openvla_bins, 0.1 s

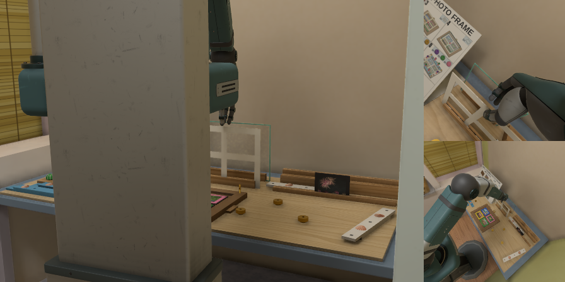R 39 -66 1580, -9 97 22, 33 -18 93, 22, tips 15 29 124, 21 66 126, 4 65 125. Base. Camera 1259, -1 -98 -19

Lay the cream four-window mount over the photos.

128 131 128 128 128 128 59 128 128 128 128 128 128 128 128 128 128 128 128
